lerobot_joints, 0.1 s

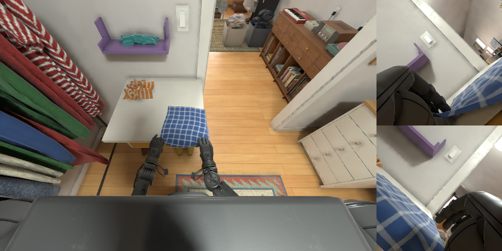R joints -19 17 -38 103 -92 -34 100, 398 -69 833, 70 7 -71, 71 7 70, 56, tips 13 5 105, 18 73 106, 3 74 106, -11 74 102, -23 74 92. L joints -26 3 -7 100 -13 14 12, 422 139 835, 76 -14 -64, -63 11 -77, 0, tips 13 -30 105, 18 -45 106, 3 -40 105, -10 -42 102, -23 -75 91. Torso joints 808. Base. Head 0 57. Camera 121 1 1469, 54 0 -84, 0 -100 0
{"right_j1.pos": -18.8, "right_j2.pos": 16.9, "right_j3.pos": -37.7, "right_j4.pos": 102.7, "right_j5.pos": -91.8, "right_j6.pos": -34.2, "right_j7.pos": 99.7, "right_grip.pos": 70, "right_thumb_x.pos": 12.6, "right_thumb_y.pos": 4.7, "right_thumb_z.pos": 104.5, "right_index_x.pos": 17.6, "right_index_y.pos": 73.2, "right_index_z.pos": 105.7, "right_middle_x.pos": 3.0, "right_middle_y.pos": 73.7, "right_middle_z.pos": 105.7, "right_ring_x.pos": -10.6, "right_ring_y.pos": 74.0, "right_ring_z.pos": 102.2, "right_little_x.pos": -22.9, "right_little_y.pos": 74.1, "right_little_z.pos": 92.0, "left_j1.pos": -26.1, "left_j2.pos": 2.6, "left_j3.pos": -6.6, "left_j4.pos": 99.7, "left_j5.pos": -13.3, "left_j6.pos": 14.0, "left_j7.pos": 12.4, "left_grip.pos": 0, "left_thumb_x.pos": 12.7, "left_thumb_y.pos": -30.2, "left_thumb_z.pos": 104.7, "left_index_x.pos": 17.5, "left_index_y.pos": -44.8, "left_index_z.pos": 105.6, "left_middle_x.pos": 3.0, "left_middle_y.pos": -40.2, "left_middle_z.pos": 105.3, "left_ring_x.pos": -10.5, "left_ring_y.pos": -41.6, "left_ring_z.pos": 102.3, "left_little_x.pos": -23.1, "left_little_y.pos": -75.2, "left_little_z.pos": 91.4, "t1.pos": 807.6, "forward.pos": 0.0, "left.pos": 0.0, "turn_left.pos": 0.0, "pan.pos": 0.1, "tilt.pos": 57.3}

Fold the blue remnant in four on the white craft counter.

{"right_j1.pos": -18.8, "right_j2.pos": 17.1, "right_j3.pos": -37.8, "right_j4.pos": 102.3, "right_j5.pos": -92.2, "right_j6.pos": -34.3, "right_j7.pos": 100.4, "right_grip.pos": 70, "right_thumb_x.pos": 12.7, "right_thumb_y.pos": 4.6, "right_thumb_z.pos": 104.5, "right_index_x.pos": 17.6, "right_index_y.pos": 73.4, "right_index_z.pos": 105.7, "right_middle_x.pos": 3.0, "right_middle_y.pos": 73.8, "right_middle_z.pos": 105.7, "right_ring_x.pos": -10.5, "right_ring_y.pos": 74.2, "right_ring_z.pos": 102.2, "right_little_x.pos": -23.0, "right_little_y.pos": 75.6, "right_little_z.pos": 92.0, "left_j1.pos": -26.2, "left_j2.pos": 2.5, "left_j3.pos": -6.6, "left_j4.pos": 99.6, "left_j5.pos": -13.3, "left_j6.pos": 14.2, "left_j7.pos": 12.3, "left_grip.pos": 0, "left_thumb_x.pos": 12.7, "left_thumb_y.pos": -35.6, "left_thumb_z.pos": 104.7, "left_index_x.pos": 17.5, "left_index_y.pos": -39.3, "left_index_z.pos": 104.6, "left_middle_x.pos": 3.2, "left_middle_y.pos": -37.8, "left_middle_z.pos": 105.1, "left_ring_x.pos": -10.4, "left_ring_y.pos": -38.6, "left_ring_z.pos": 102.2, "left_little_x.pos": -23.2, "left_little_y.pos": -75.1, "left_little_z.pos": 91.3, "t1.pos": 807.6, "forward.pos": -0.1, "left.pos": 0.1, "turn_left.pos": 0.0, "pan.pos": 0.1, "tilt.pos": 57.3}
